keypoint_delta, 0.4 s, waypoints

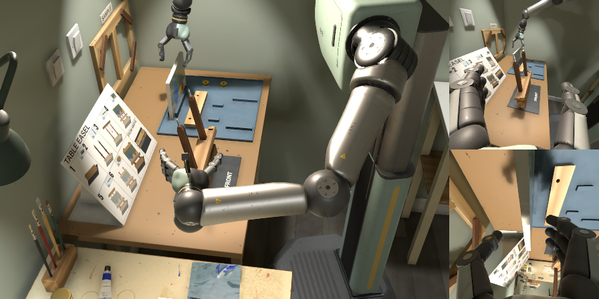R -227 1034 1730, -20 93 -31, 98 15 -15, 75, tips 0 -48 145, 23 45 147, 0 45 147, -23 47 147. L -112 893 986, -5 15 99, 100 1 5, 126, tips 0 76 145, 23 -74 147, 0 -74 147, -23 -74 147. Base. Camera 1249, -2 66 75, 100 3 0

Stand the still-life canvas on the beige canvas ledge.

R501528499511502501489499504t500504500i500492500m500492500r500493500 L500500500 B500500500
